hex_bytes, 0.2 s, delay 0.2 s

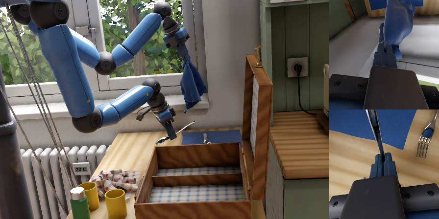R -26 588 1608, 29 95 14, 29 5 -96, 6. L 63 311 1795, 37 93 8, -85 30 43, 2. Base. Camera 659, -3 28 96, 100 10 0

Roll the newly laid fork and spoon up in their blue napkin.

89B99185B7716EE923FFF9048777CF8A37C07BBFFF800800800
